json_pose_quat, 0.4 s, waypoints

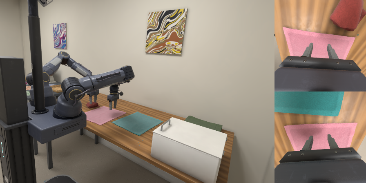R 510 -103 96, -1 0 -100, -100 -9 1, 50. L 490 131 97, 0 0 -100, 100 9 0, 49. Base. Camera -431 -942 550, 82 52 -23, 55 -83 8
{"right": {"position": [0.510, -0.103, 0.096], "rotation": [0.001, 0.737, -0.676, -0.003], "gripper": 0.050}, "left": {"position": [0.490, 0.131, 0.097], "rotation": [0.000, 0.676, 0.737, 0.000], "gripper": 0.049}, "base": [0.000, 0.000, 0.000]}

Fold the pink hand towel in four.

{"right": {"position": [0.509, -0.103, 0.081], "rotation": [0.001, 0.736, -0.677, -0.003]}, "left": {"position": [0.490, 0.131, 0.081], "rotation": [0.000, 0.677, 0.736, 0.000]}}
